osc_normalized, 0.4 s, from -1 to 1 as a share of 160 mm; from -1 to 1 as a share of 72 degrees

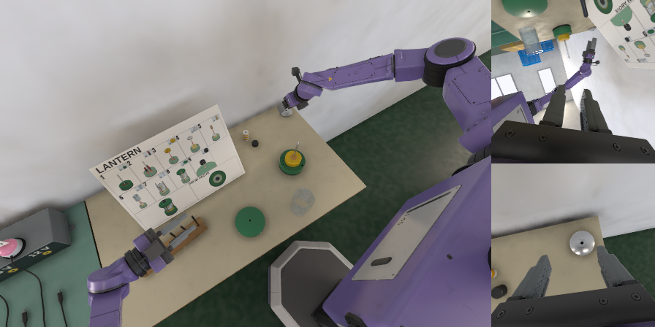R 634 -327 88, 43 -10 -90, -22 -97 0, 74. L 469 273 223, 3 -99 -16, 91 -4 42, 27. Base. Camera 249 238 814, 37 -30 -88, -67 -74 -3

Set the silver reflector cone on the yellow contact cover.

[0.059, -0.060, -0.161, -0.001, -0.004, 0.017, -0.57, 0.000, 0.000, 0.000, 0.000, 0.000, 0.000, 0.44, 0.000, 0.000, 0.000]
